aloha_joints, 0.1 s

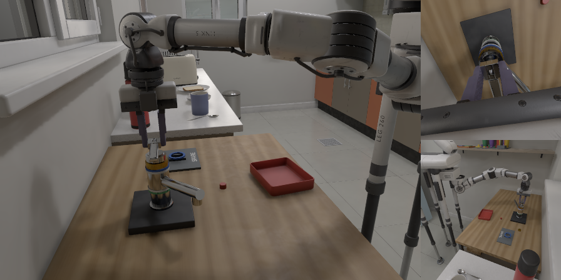R joints -16 112 98 62 66 93 -117, 846 -179 178, 0 0 -100, -95 31 0, 27. Torso joints 615. Base. Camera 1010 450 413, -40 -85 -35, -89 44 -5
[-0.272, 1.960, 1.718, 1.087, 1.156, 1.624, -2.050, 0.24, 0.615, 0.000, 0.000, 0.000]

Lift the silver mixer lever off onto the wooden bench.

[-0.267, 2.006, 1.695, 1.047, 1.131, 1.681, -2.029, 0.00, 0.615, 0.000, 0.000, 0.000]
